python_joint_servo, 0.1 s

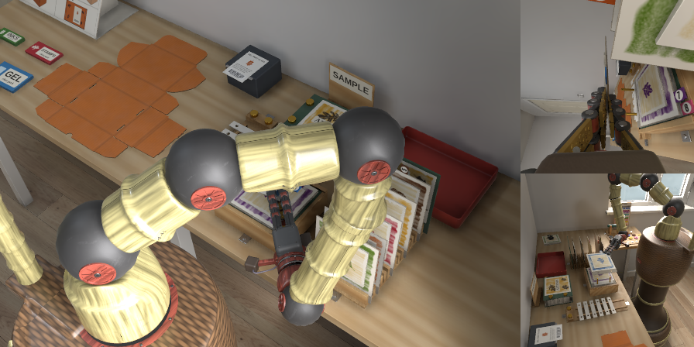R joints 45 55 24 121 90 86 -117, 444 -22 961, 69 72 -7, 4 -13 -99, 1. Torso joints 322. Base. Camera -253 -620 2075, 49 45 -75, 61 -79 -8
arm.servo_j([0.787, 0.960, 0.415, 2.116, 1.576, 1.504, -2.046])
arm.gripper.move(0.001)
torso.move(0.322)
base.move(0.000, 0.000, 0.000)

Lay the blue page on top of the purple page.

arm.servo_j([0.776, 1.017, 0.441, 2.080, 1.620, 1.508, -2.051])
arm.gripper.move(0.000)
